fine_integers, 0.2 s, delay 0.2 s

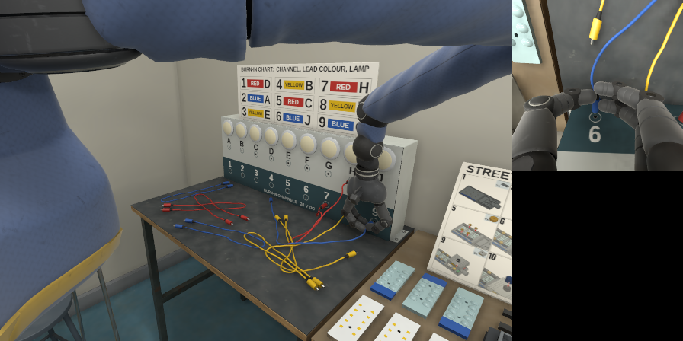R 705 -548 51, 14 -8 -99, 47 89 0, 0, tips 0 -13 160, 15 3 159, -15 12 160. Base. Camera -148 -495 511, 89 31 -33, 32 -95 -1
70493,-54772,5051,7144,28951,-585,0,0,-1319,15964,1517,342,15928,-1517,1181,16012,0,0,0

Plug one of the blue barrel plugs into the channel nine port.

71310,-55144,4965,6284,29267,-488,0,0,-599,15548,1517,24,15720,-1517,587,15783,9,1,4
